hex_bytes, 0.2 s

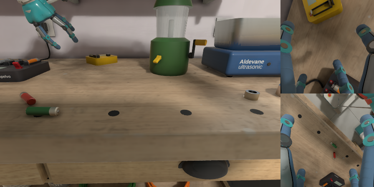R -23 -150 119, 0 100 0, -100 0 0, 126, tips 0 -73 123, 72 0 123, 0 72 123, -72 0 123. L -280 20 531, 22 85 48, 93 -4 -37, 119, tips 0 66 123, 72 0 123, 0 -67 123, -24 0 131. Head 0 23. Camera 1002, 0 39 92, 100 0 0

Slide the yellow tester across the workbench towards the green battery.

8008008008008008000008008008008008008008008008008008008009548648EC7C4A3085D0DF8008008008008008008008008008608007E7800800
